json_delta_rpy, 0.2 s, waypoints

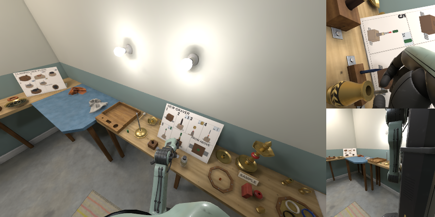R 291 -419 51, -30 -39 -87, 70 -71 7, 7, tips 22 37 129, 24 75 130, 8 52 89, -14 48 80. Base. Head -48 40. Camera 87 -63 784, 51 -57 -64, -74 -67 0

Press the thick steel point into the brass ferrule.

{"arm": {"position": {"x": 0.5, "y": 0.1, "z": -0.5}, "rotation": {"roll": -0.1, "pitch": -0.1, "yaw": 0.8}, "thumb": {"thumb_x": 0.0, "thumb_y": 1.5, "thumb_z": 0.0}, "index": {"index_x": 0.0, "index_y": -1.4, "index_z": 0.5}, "middle": {"middle_x": -0.1, "middle_y": 0.3, "middle_z": -0.1}, "ring": {"ring_x": 0.2, "ring_y": 0.2, "ring_z": 0.2}}, "base": {"forward": 0.4, "left": 0.0, "turn_left": 0.0}}
